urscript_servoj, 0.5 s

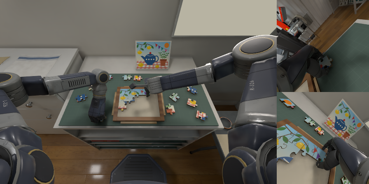R joints 19 95 -124 96 44 -53 101, 524 -55 39, 3 0 -100, 100 5 3, 32, tips 15 14 125, 15 79 125, 6 43 69, -10 42 60, -21 40 55. L joints 38 82 -111 85 105 -100 -145, 357 220 26, -3 0 -100, 97 -22 -3, 26, tips 15 -18 124, 15 -75 126, 6 -44 69, -10 -41 61, -21 -40 56. Torso joints 614. Base. Head 0 54. Camera 108 1 606, 59 0 -81, 0 -100 0
servoj([0.3244, 1.6634, -2.1619, 1.6713, 0.7749, -0.9278, 1.7602]) # right
rq_move(169) # right
set_thumb([0.015, 0.014, 0.125]) # right
set_index([0.015, 0.079, 0.125]) # right
set_middle([0.006, 0.043, 0.069]) # right
set_ring([-0.010, 0.042, 0.060]) # right
set_little([-0.021, 0.040, 0.055]) # right
servoj([0.6603, 1.4231, -1.9336, 1.4911, 1.8391, -1.7476, -2.5271]) # left
rq_move(185) # left
set_thumb([0.015, -0.018, 0.124]) # left
set_index([0.015, -0.075, 0.126]) # left
set_middle([0.006, -0.044, 0.069]) # left
set_ring([-0.010, -0.041, 0.061]) # left
set_little([-0.021, -0.040, 0.056]) # left
set_torso([0.614])
set_base([0.000, 0.000, 0.0000])
set_head([-0.0015, 0.9425])

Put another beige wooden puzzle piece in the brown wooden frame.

servoj([0.3905, 1.7398, -2.1508, 1.6170, 0.8967, -0.8297, 1.6173]) # right
set_index([0.015, 0.078, 0.125]) # right
set_middle([0.006, 0.043, 0.073]) # right
set_ring([-0.010, 0.040, 0.064]) # right
set_little([-0.021, 0.039, 0.059]) # right
servoj([0.6799, 1.4849, -1.8616, 1.4923, 1.9716, -1.7626, -2.3807]) # left
rq_move(224) # left
set_thumb([0.016, -0.022, 0.123]) # left
set_index([0.016, -0.071, 0.125]) # left
set_middle([0.006, -0.044, 0.068]) # left
